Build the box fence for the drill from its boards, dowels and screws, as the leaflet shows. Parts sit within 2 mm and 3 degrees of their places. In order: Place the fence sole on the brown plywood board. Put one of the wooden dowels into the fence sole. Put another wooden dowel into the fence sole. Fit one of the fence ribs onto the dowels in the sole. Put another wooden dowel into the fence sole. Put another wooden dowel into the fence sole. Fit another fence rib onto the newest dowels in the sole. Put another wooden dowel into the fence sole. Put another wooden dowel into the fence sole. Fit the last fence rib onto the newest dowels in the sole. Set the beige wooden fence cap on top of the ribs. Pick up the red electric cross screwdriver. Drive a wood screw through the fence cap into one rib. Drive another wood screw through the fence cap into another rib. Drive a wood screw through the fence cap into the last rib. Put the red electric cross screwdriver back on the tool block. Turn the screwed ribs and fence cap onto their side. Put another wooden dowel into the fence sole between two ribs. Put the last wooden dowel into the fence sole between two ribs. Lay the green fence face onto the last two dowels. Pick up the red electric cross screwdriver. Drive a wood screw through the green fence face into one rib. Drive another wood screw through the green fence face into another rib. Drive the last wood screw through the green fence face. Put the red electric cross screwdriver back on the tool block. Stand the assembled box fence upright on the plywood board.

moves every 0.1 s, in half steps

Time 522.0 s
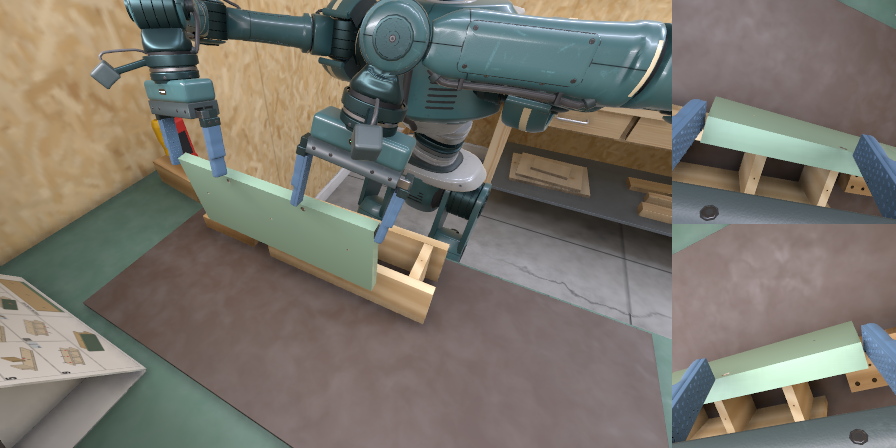C545 R441573362503596472421519558110e428541448 L497575332474596488410480538110e585529322

R566496562508498483500 L530494587519502502500
R567496565508498483500 L530494587518500503500
R567496565509498484500 L528494586519500502500
R565496563509498484500 L528496586519500502500
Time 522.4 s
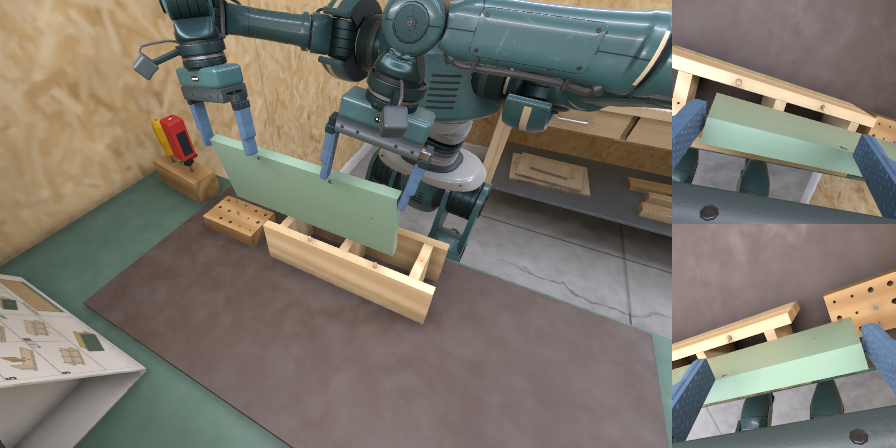C545 R450573375508598479422519559110e427540457 L506575345478598496409481537110e589528322

R565496563509500484500 L528496586519500502500
R564496565509500484500 L527494585519498502500
R562496564509500484500 L526494582519498502500
R560496557508500483500 L523494577518498503500
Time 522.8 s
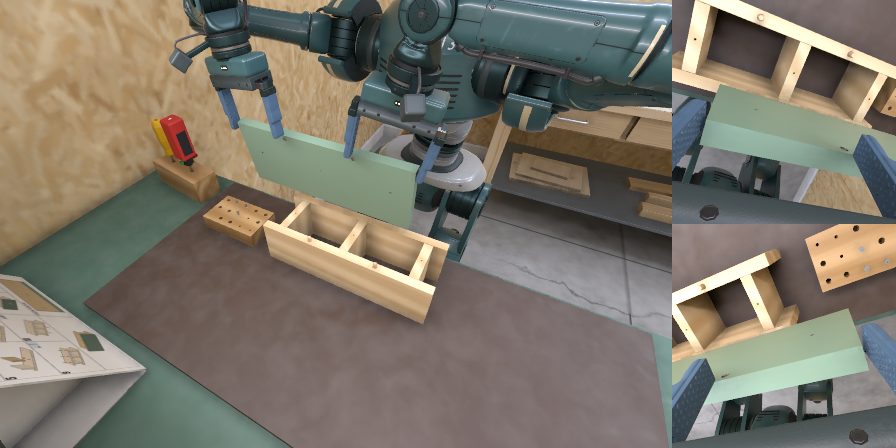C545 R459574390512599489422516561110e426541464 L515575360484599506408483535110e591527322

R554496548506500485500e501498526 L518496566516496502500e505492504
R543496532504502485500 L507494550514496505500
R532496517501502488500 L499494534510496507500
R525496504 L489494522
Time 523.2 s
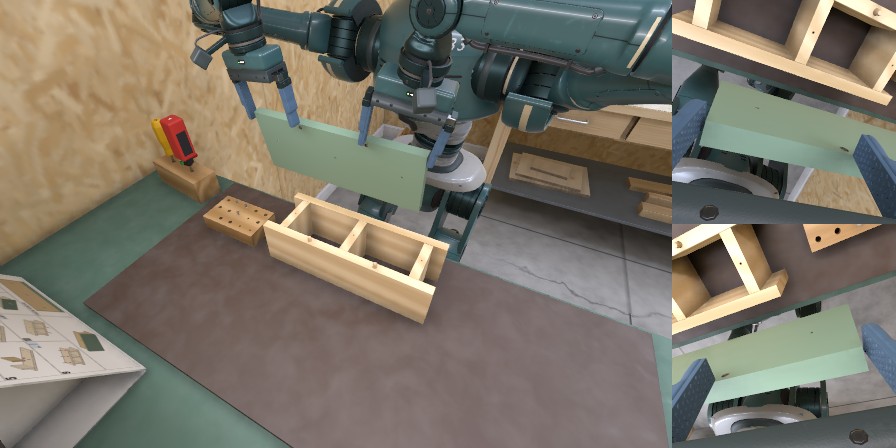C545 R465574401517598496423516561110e426541468 L522575371488599512407484534110e591526323

L486494512507496508500
hold
hold
hold
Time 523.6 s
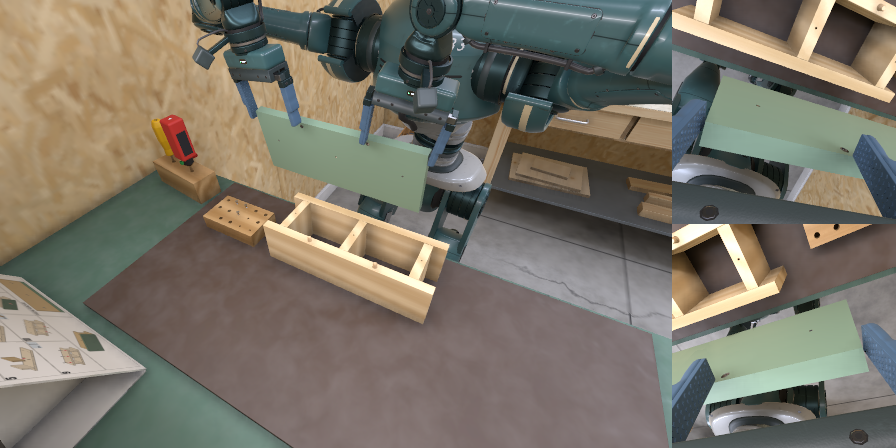C545 R466574401517599496422516561110e426540469 L522575372488599513407485534110e591526323

hold
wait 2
B500502500
B499503500
B499504500
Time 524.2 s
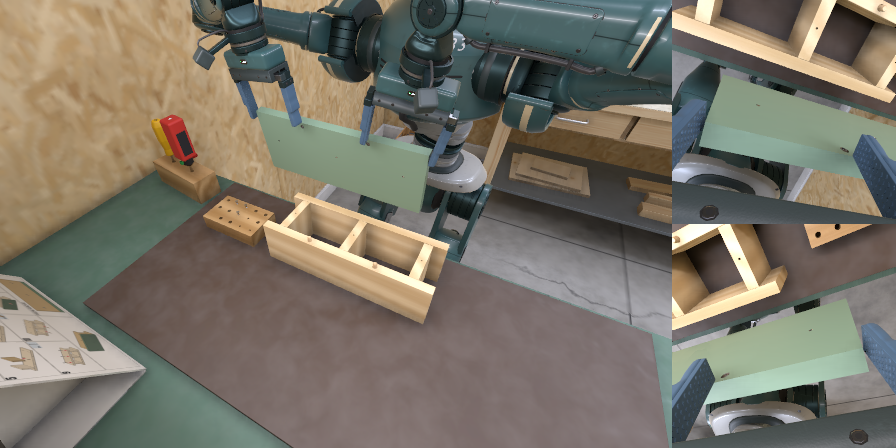C545 R466574401517598497422516561110e427541468 L522575372488598513407485534110e592526322

B499505500
B499507500
B499508500
L484494508 B498508500
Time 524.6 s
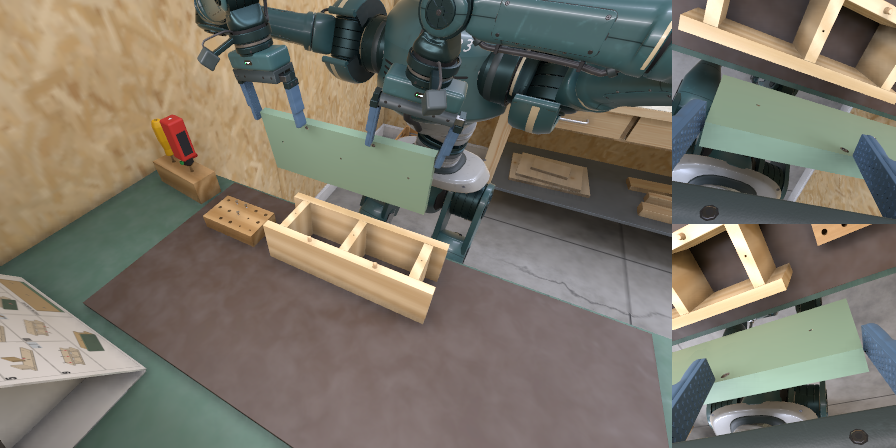C545 R469574400517598497422516561110e429541467 L525575370488598513407485534110e594526321

B498509500
B498509500
B498510500
B498510500
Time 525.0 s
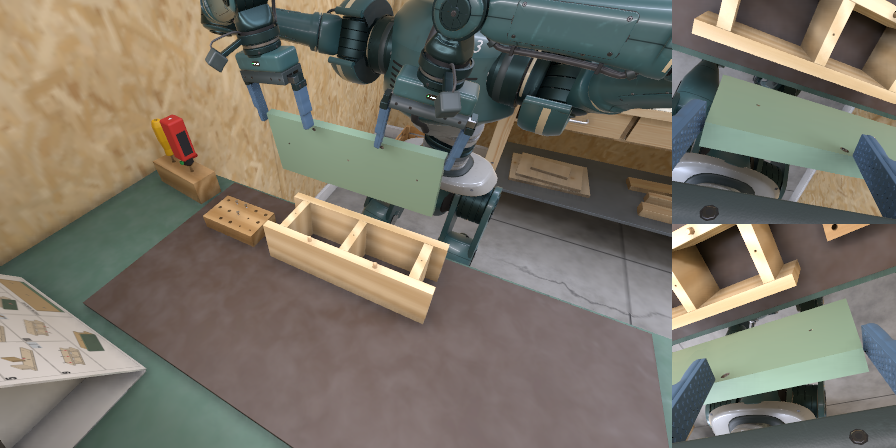C545 R472574398517598497422516561110e433541465 L529575369488598513407485534110e598526319

B498511500
B498511500
B498511500
B498510500
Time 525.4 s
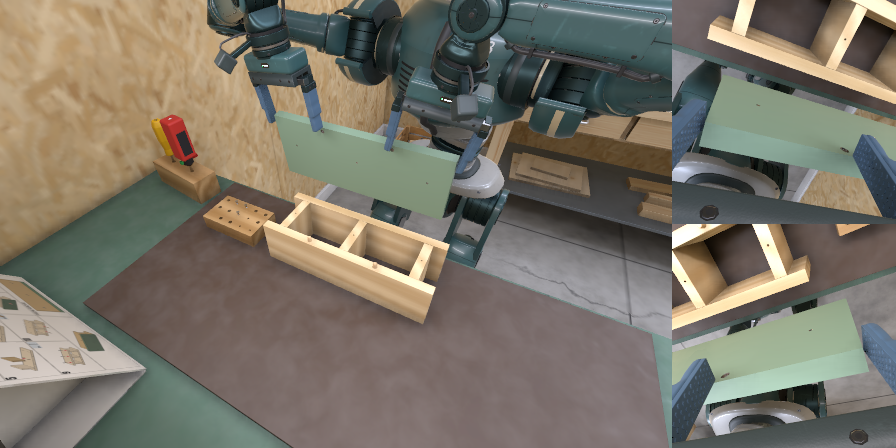C545 R476574396517598497422516561110e437541463 L532575367488598513407485534110e602526317

B498509500
B498509500
B498509500
B499508500
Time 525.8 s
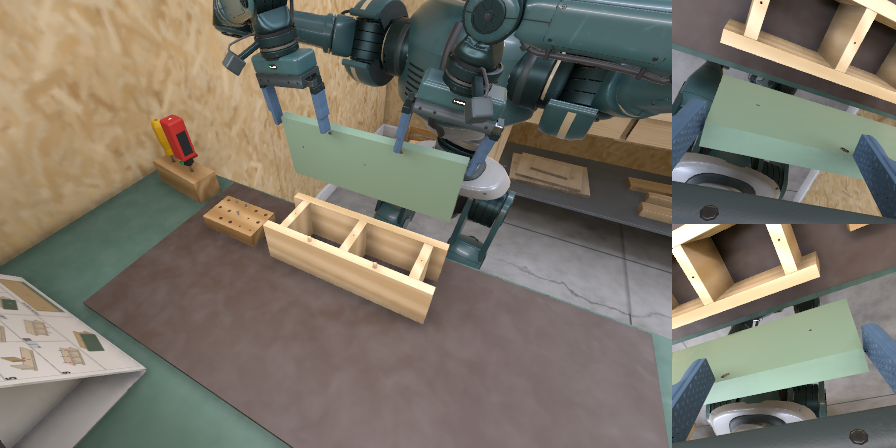C545 R480574394517598497422516561110e441541461 L536575365488599513407485534110e605526315

B499507500
B499506500
B499505500
B499503500
